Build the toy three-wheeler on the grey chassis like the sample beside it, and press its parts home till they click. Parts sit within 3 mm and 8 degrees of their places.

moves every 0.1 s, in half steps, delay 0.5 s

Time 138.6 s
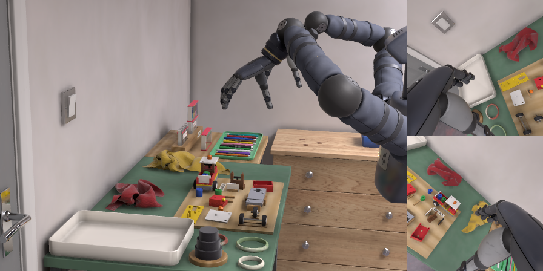C514 R562588789500600500400500506096t515488623i521606624m504606625r487607622l472604602e655557828 L530586689500600500600500494096t515512623i521394624m504394625r487393622l472396602e575566615

hold
R501500502
R501504509500502500500
R503508519497506499500
R504514533496508500500
R508520545494512502500e508546528
R507530552492514498500e504560536
R507542555491514497500e500570538
R503552553491516497500e498578537
R499560543491516497500e488586536
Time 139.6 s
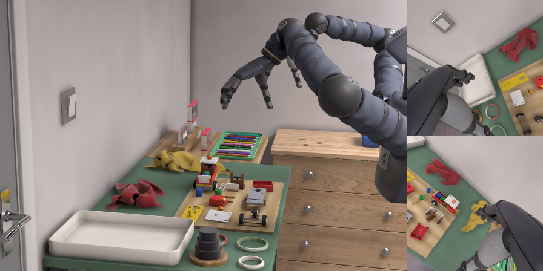C514 R563589791500600499400500508096t515488623i521606624m504606625r487607622l472604602e656558829 L529586689500600500600500495096t515512623i521394624m504394625r487393622l472396602e575566615

R494568532490512495500e477594534
R487572520491510494500e463596528
R480576506493508493500e452596521
R471574488496504493500e438594514
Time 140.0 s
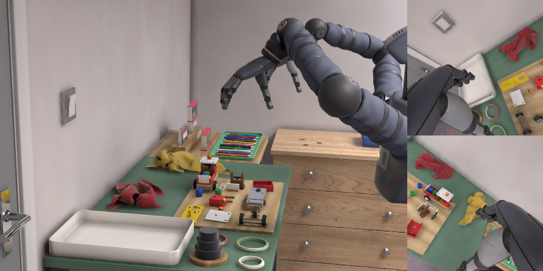C514 R564596802500600493401502517096t515488623i521606624m504606625r487607622l472604602e657571836 L530586689500600500600500495096t515512623i521394624m504394625r487393622l472396602e575566615

R463568469498500494500e425590505 Le500500500
R461560454501498494500e415584497
R457546440503496498500e406570487
R458536432507494500500e406558480
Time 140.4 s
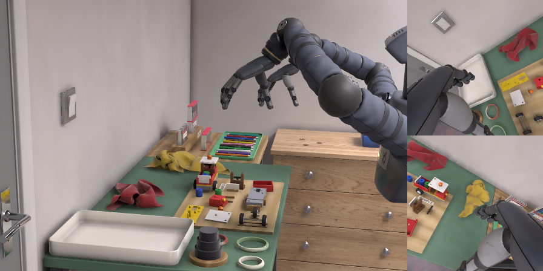C514 R563610809503599485404507526096t515488623i521606624m504606625r487607622l472604602e652591843 L530586689500600500600500495096t515512623i521394624m504394625r487393622l472396602e575566614

R460524426511492502500e403542472
R461514425512492504500e407530467
R467506426510492505500e415518464
R473500432512492507500e425510465
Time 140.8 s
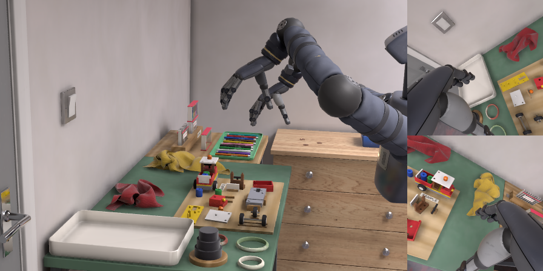C514 R555625803507598482405512527096t515488623i521606624m504606625r487607622l472604602e636611845 L529586689500600500600500495096t515512623i521394624m504394625r487393622l472396602e575566615

R478496440512494507500e437504469
R485494450509496506500e447498470
R490494462506496506500e465498479
R493494474505496504500
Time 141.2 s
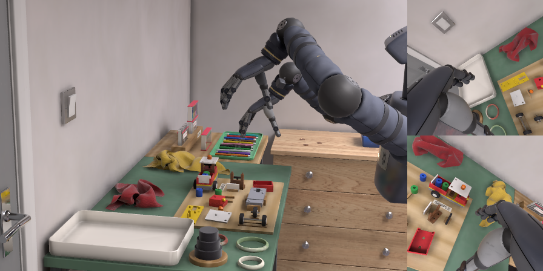C514 R546631788507599489403509523096t515488623i521606624m504606625r487607622l472604602e615621839 L529586689500600500600500495096t515512623i521394624m504394625r487393622l472396602e575566615

R497496488502498503500
R500500496
hold
hold
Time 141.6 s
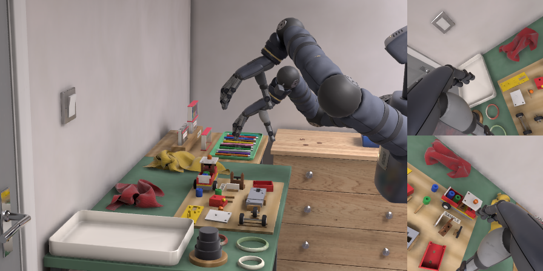C514 R541630775502600498402503519096t515488623i521606624m504606625r487607622l472604602e601621831 L529586689500600500600500495096t515512623i521394624m504394625r487393622l472396602e575566615

hold
Rm500497500
Ri498500500m500480498r500487501l500497502
Ri496500500m500453483r500460494l502476507
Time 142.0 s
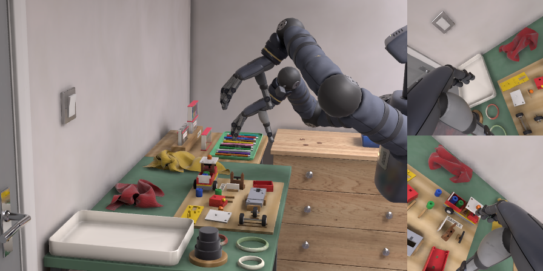C514 R540630771500600500402500517096t515488623i521606624m504606625r487607622l472604602e597621829 L529586689500600500600500495096t515512623i521394624m504394625r487393622l472396602e575566614

Ri495500500m502444459r502439468l506444494
Rm503461454r503450451l507439465
Ri498500500m502485467r502476453l504462454
Rr501496474l501491465
Rr500500491l500501488
Rt500501500i500498500r500500498l501501495
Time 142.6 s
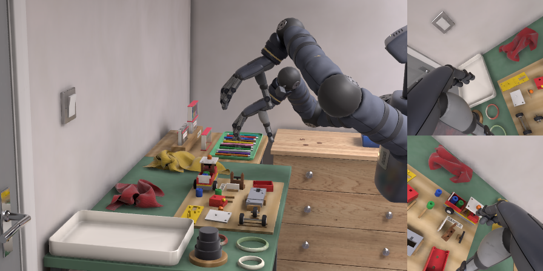C514 R540630771500600500402500517091t515488623i519606624m504582622r487589622l472597606e597621829 L529586689500600500600500495096t515512623i521394624m504394625r487393622l472396602e575566614

R500500493t500505501i500496501 L499500491
R500500486t500506501i500495501e490490495 L498500478
R498502461t500510502i500490502r500500499e475480487 L496500446
R497504436t500503501i500496501e458470472 L493498407
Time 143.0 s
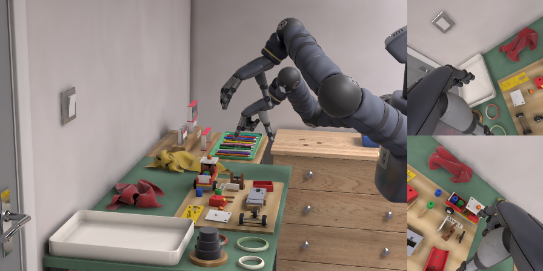C514 R540630771500600500402500517072t515488623i516605624m506544575r490540568l478538565e597621829 L529586689500600500600500495096t515512623i521394624m504394625r487393622l472396602e575566614

R495512415t500510502i500491502m500500499l500500499e449464461 L491500379
R495524408t500499499i500502499m500500499e447460455 L489502369
R495532408t500505501i500495501e447460451 L489500369
R495536411t500514501i500485501m500500497r500501498l500501498e447474446 L489498372
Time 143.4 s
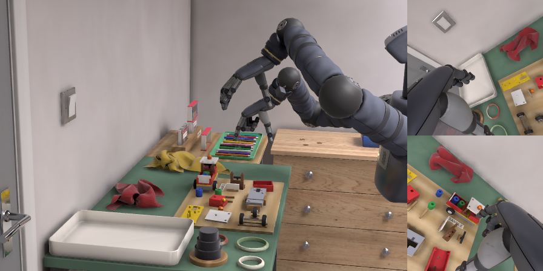C514 R540630770500600500402500517066t515492624i516601625m506544574r490540566l479539560e596621829 L529586687500600500600500495096t515512623i521394624m504394625r487393622l472396602e575567613

R495536411t500497499i500503499m500500501r500500501l500501500e446478435 L490498373
R497536410r500500501l500500501e450486433 L489498372
R495534408e451496424 L490500373
R495536408e455490419 L490500381
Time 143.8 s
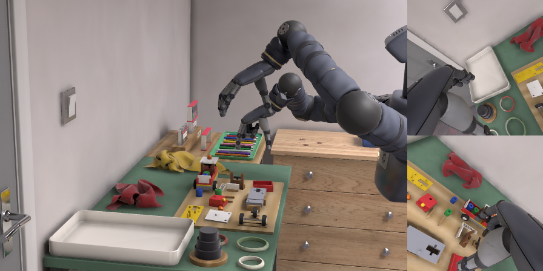C514 R539633753500600500402500517053t515500626i516593627m506544574r490540566l479539559e586613821 L527586664500600500600500495096t515512623i521394624m504394625r487393622l472396602e584573597

R497536410e461490421 L493500412
R495536411e466502417 L496500450
R495536411e470512410 L499500479
R496534412
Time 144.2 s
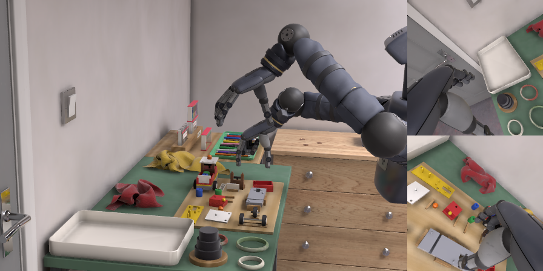C514 R538641734500600500402500518053t515501625i515593626m506544574r490540566l478539559e575608808 L525586636500600500600500494096t515512623i521394624m504394625r487393622l472396602e595581584

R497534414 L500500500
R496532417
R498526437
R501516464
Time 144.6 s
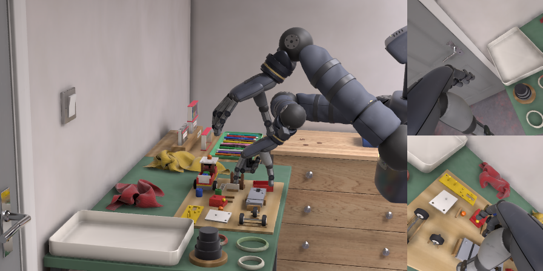C514 R537649713500600500402500517059t515496624i516597625m506544574r490540566l478539560e566607790 L523586616500600501600500494096t515512623i521394624m504394625r487393622l472396602e601586579

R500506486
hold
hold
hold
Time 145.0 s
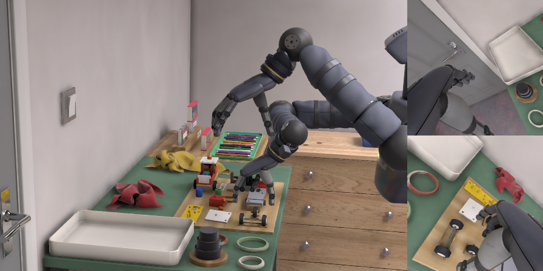C514 R536656694500600500402500517059t515496624i516597625m506544574r490540566l478539560e562611771 L523586615500600500600500494096t515512623i521394624m504394625r487393622l472396602e601586579

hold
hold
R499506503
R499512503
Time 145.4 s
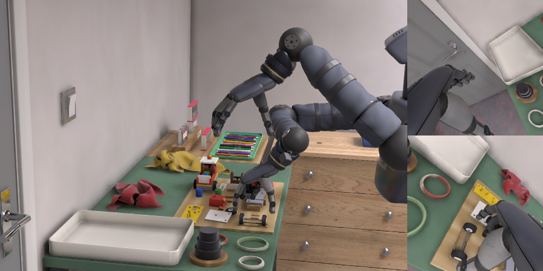C514 R536659689500600500402500517059t515496624i516597625m506544574r490540566l478539560e561613766 L523586615500600500600500495096t515512623i521394624m504394625r487393622l472396602e601586579

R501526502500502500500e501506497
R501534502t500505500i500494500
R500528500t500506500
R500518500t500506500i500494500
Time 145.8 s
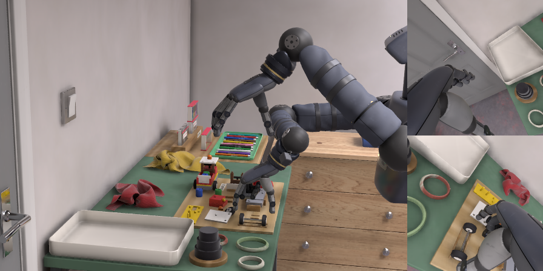C514 R536659689500600500402500517059t515496624i516597625m506544574r490540566l478539560e561613766 L523586615500600500600500495096t515512623i521394624m504394625r487393622l472396602e601586579

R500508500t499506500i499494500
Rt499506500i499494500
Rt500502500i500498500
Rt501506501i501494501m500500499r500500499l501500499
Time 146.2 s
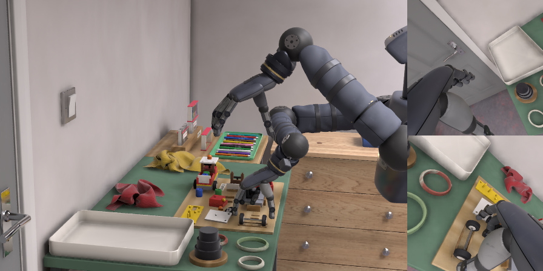C514 R536664690500600500402500518058t515497624i516596625m506544574r490540566l478539560e562615766 L523586615500600500600500494096t515512623i521394624m504394625r487393622l472396602e601586579

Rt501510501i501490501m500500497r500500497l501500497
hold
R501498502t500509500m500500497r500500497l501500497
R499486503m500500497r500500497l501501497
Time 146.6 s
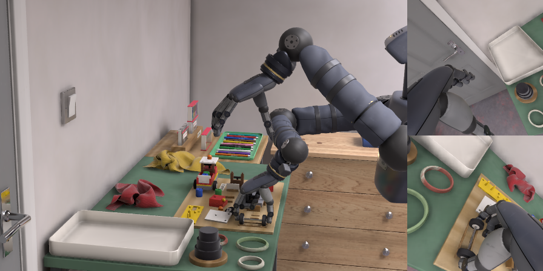C514 R536666690500600500402500518048t515503624i515589625m506544574r490540566l478539560e562616766 L523586615500600500600500495096t515512623i521394624m504394625r487393622l472396602e601586579

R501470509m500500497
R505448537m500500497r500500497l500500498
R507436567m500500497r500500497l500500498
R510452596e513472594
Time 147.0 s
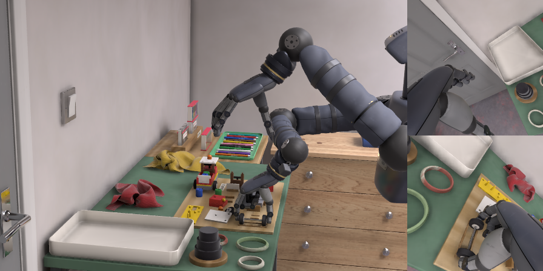C514 R536666690500600500402500518047t515504625i515589626m506544572r490540564l479539557e562616766 L523586615500600500600500495096t515512623i521394624m504394625r487393622l472396602e601586579

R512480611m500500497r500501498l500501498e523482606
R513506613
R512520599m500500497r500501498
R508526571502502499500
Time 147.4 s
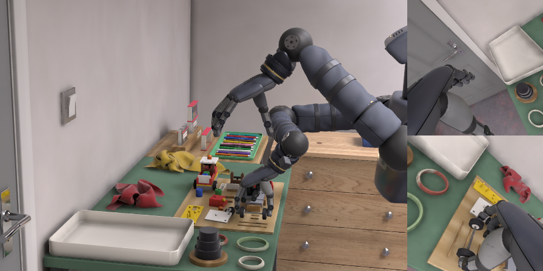C514 R536660693500600500402500518047t515504625i515589626m506544568r490540561l479540554e562613770 L523586615500600500600500495096t515512623i521394624m504394625r487393622l472396602e601586579

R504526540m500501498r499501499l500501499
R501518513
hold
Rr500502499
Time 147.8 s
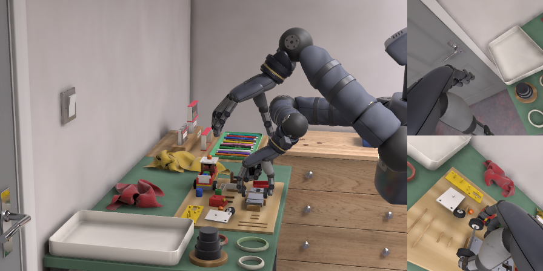C514 R538654715499600499402499518047t515504625i515589626m506544565r490541558l479540552e567610792 L523586615500600500600500495096t515512623i521394624m504394625r487393622l472396602e601586579

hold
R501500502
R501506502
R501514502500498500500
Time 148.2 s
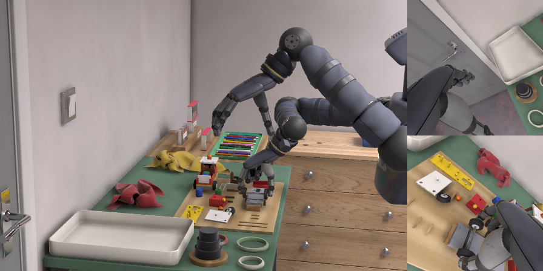C514 R540659726500600500402500519048t515504625i515589626m506545563r490541556l478541551e571613802 L523586615500600500600500495096t515512623i521394624m504394625r487393622l472396602e601586579

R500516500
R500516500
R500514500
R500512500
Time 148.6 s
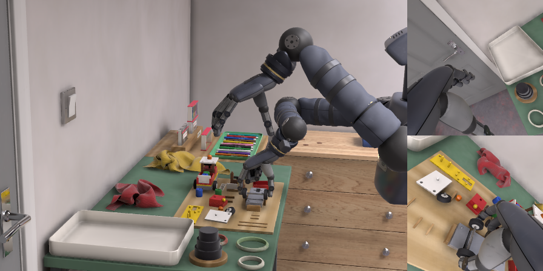C514 R540659726500600500402500519048t515504625i515589626m506545562r490543556l478542551e571613802 L523586615500600500600500495096t515512623i521394624m504394625r487393622l472396602e601586579

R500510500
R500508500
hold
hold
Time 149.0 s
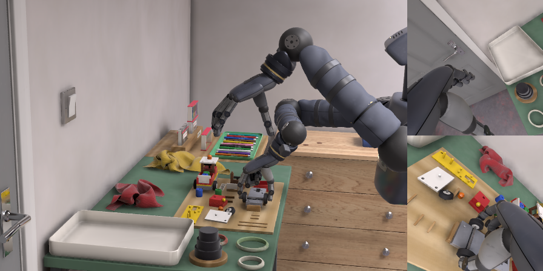C514 R540663726500600500402500518048t515504624i515589626m506545562r490543556l478542551e572615802 L523586615500600500600500495096t515512623i521394624m504394625r487393622l472396602e601586579

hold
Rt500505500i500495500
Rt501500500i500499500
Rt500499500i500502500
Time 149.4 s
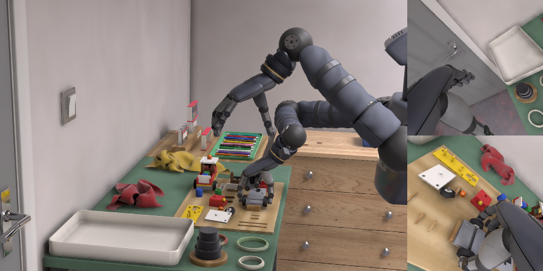C514 R540665726500600500402500518048t515504625i515589626m506545562r490543556l478542551e572616802 L523586615500600500600500495096t515512623i521394624m504394625r487393622l472396602e601586579

Rt500497500i500503500
Rt500496500i500504500
hold
Rt500498500i500502500m500499505r500498504l500499504
Ri500501500m500499506l500499503
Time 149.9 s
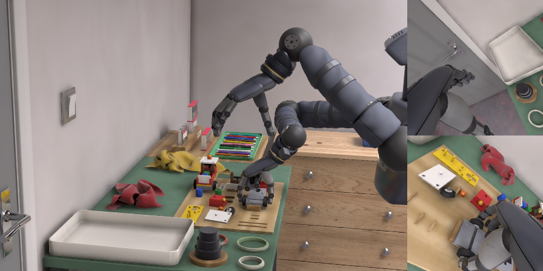C514 R540665726500600500402500518049t515503624i515589625m506545562r490543556l478542551e572616802 L523586615500600500600500495096t515512623i521394624m504394625r487393622l472396602e601586579

R500492500i500501500m500501507r500498507l501498506
R501478497m500500506r500500504l500499503
R500466493m500500505r500500504l500500503e495478496
R500462488m500499504r500500502l500500502e491470487
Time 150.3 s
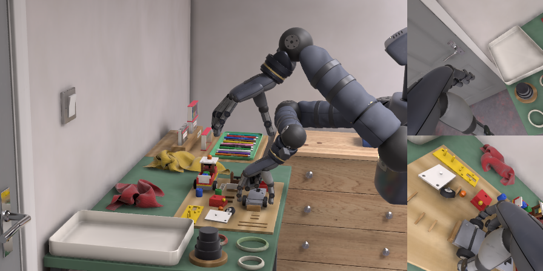C514 R540665726500600500402500518055t515500624i515593626m506545562r490543556l478542551e572616802 L523586615500600500600500495096t515512623i521394624m504394625r487393622l472396602e601586579

R499470484t500509500i500492500r500499503l501499503e490480485
R500486481t500512500i500488500l501499502
R499496479t500512500i500489500
R500500481t500511500i500489500
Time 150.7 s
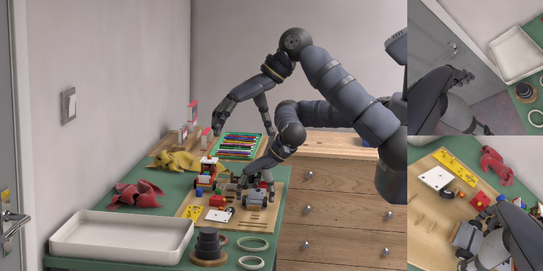C514 R540663726500600500402500518056t515499624i515595625m506545570r490541562l478539557e572615802 L523586615500600500600500495096t515512623i521394624m504394625r487393622l472396602e601586579

R498500482t500510500i500488500
R500500481t500509500i500488500
R500500481t500509500i500488500
R499500479t500509500i500494500
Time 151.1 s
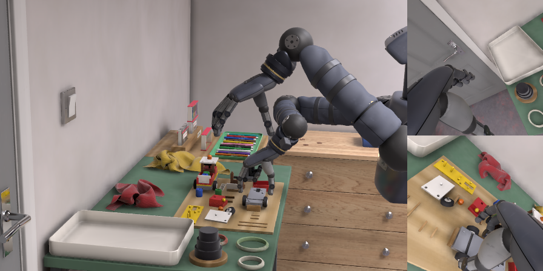C514 R539657722500600500402500518045t515506624i515587626m506544574r490540566l479539559e570611799 L523586615500600500600500495096t515512623i521394624m504394625r487393622l472396602e601586579

R497500481t500499500
R500500481t500504499i501493498m500500499r500500499l500501499
R500500481t500503500i500498500m500500501r500500501l500501500
R500498481t500504499i500497499m499500500r500501500
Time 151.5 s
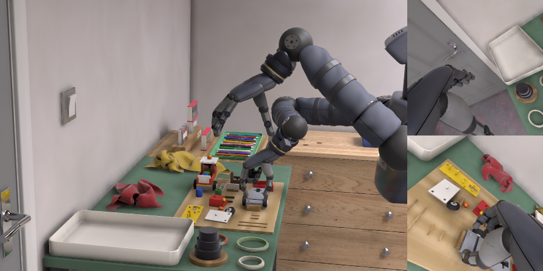C514 R539657718500600500402500518025t515518625i515573626m506543574r490540566l479539560e568612795 L523586615500600500600500495096t515512623i521394624m504394625r487393622l472396602e601586579

R500498481t500506499i500495499m500500498r500500498l500500498
R500500481t500501500i500499500m500501500r500500499l500499500
R497500481t500504500i500497500m500500499r500500499l501500499
R498500482t499499501i499504501m500500502r500500502l501500501
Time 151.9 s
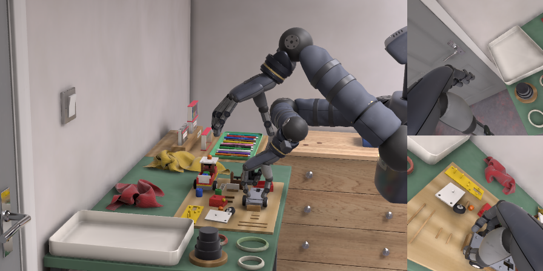C514 R539657714500600500402500518016t515523624i515566625m506543574r490540566l479539559e566612790 L523586615500600500600500495096t515512623i521394624m504394625r487393622l472396602e601586579

R500500481t500499501
R500500481m500500501r500500501l500500501e495496482
R500504486t500499500i500502500e496492486
R500510493e498500494
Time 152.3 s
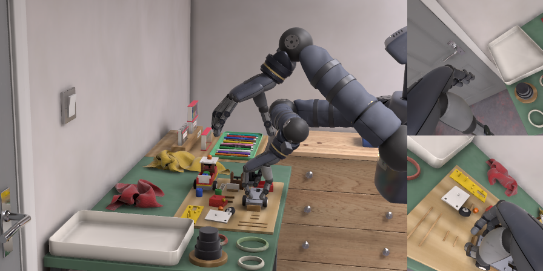C514 R539657709500600500402500518008t515529624i516561624m506544573r490540565l478539558e565612786 L523586615500600500600500495096t515512623i521394624m504394625r487393622l472396602e601586579

R499510498
R499506498
hold
hold
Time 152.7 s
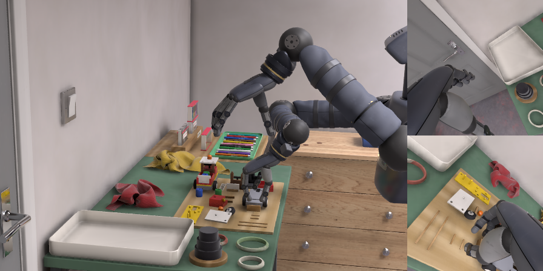C514 R538657705500600500402500518011t515528625i515564625m506544575r490540566l479539559e564612782 L523586615500600500600500494096t515512623i521394624m504394625r487393622l472396602e601586579

hold
R497492502498506501500
R491488504496518505500t500496500i500505500
R478492507491538513500t500491500i500510500e495474484
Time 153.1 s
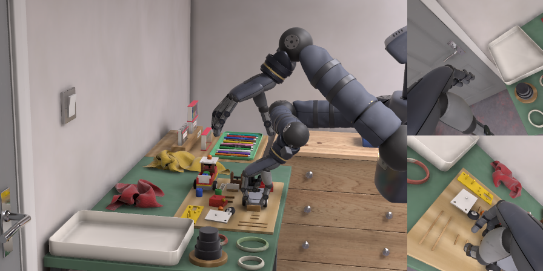C514 R538659704500600500402500518011t515528624i515565625m506544574r490540566l479539559e563612781 L523586615500600500600500494096t515512623i521394624m504394625r487393622l472396602e601586579

R465498508488558518500e492452472
R457498511481570519500e493450464 Le502498499
R455500512479574519500e495460463
R458506513475570516500e497486469
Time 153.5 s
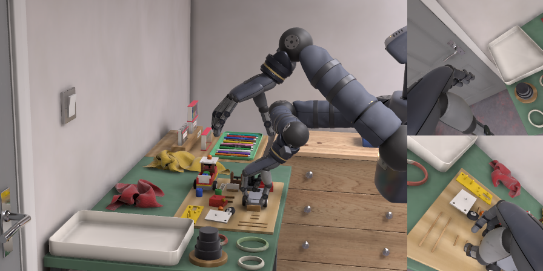C514 R538658704499600499402499522012t515528624i515565625m506544574r490540566l479539559e563612781 L523586615500600500600500495096t515512623i521394624m504394625r487393622l472396602e601586579

R462508510474564515500
R472516508480546510500
R484522505489524505500
R495516503497510502500
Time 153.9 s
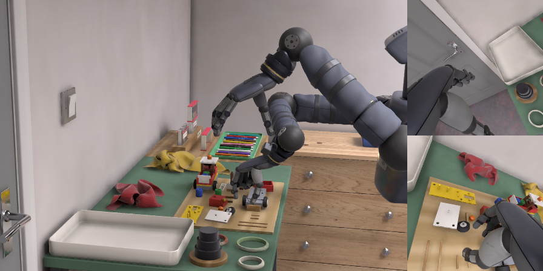C514 R529657706484598492422493562025t515520624i515575625m506544574r490540566l479539559e562605775 L523586615500600500600500495096t515512623i521394624m504394625r487393622l472396602e601586579

R500504500
hold
hold
R500504500
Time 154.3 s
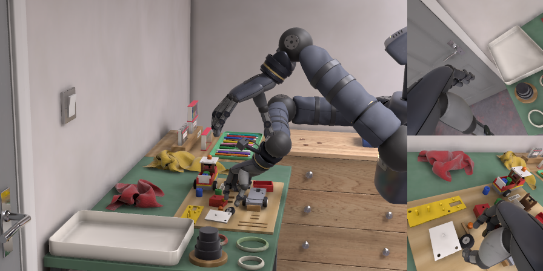C514 R521660708471595485453499588025t515519624i515575625m506544574r490540566l479539559e561606770 L523586615500600500600500495096t515512623i521394624m504394625r487393622l472396602e601586579

R500508500498500501500
R500508500
R501508502
R503514501
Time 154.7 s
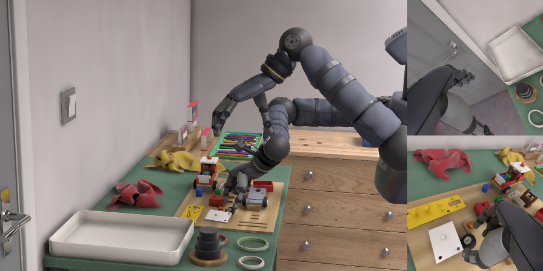C514 R521661708470594485456500590025t515519624i515575625m506544574r490540566l479539559e561608770 L523586615500600500600500495096t515512623i521394624m504394625r487393622l472396602e601586579

R502520499t500505500i499497500
R500518500t500506500i499496500
R500512500i500496500
Rt500505500i500495500
